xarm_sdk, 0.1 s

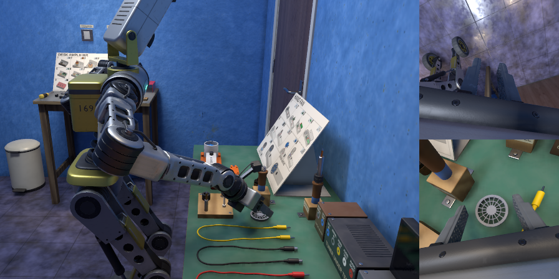R 453 -304 37, 62 40 -67, 55 -84 0, 72. L -118 534 113, 0 0 -100, 65 76 0, 27. Base. Camera 217 -1203 570, 9 94 -33, 100 -9 2
right.set_servo_cartesian([453.4, -304.3, 36.7, 179.8, -47.9, 33.3])
right.set_gripper_position(553)
left.set_servo_cartesian([-118.0, 533.9, 112.6, 179.9, 0.3, 139.8])
left.set_gripper_position(206)
base.move(0.0, 0.0, 0.0)

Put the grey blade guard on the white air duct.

right.set_servo_cartesian([457.4, -302.0, 24.1, 179.8, -47.7, 33.1])
right.set_gripper_position(503)
left.set_servo_cartesian([-117.8, 533.9, 112.7, 180.0, 0.3, 139.8])
base.move(-0.1, 0.0, 0.0)
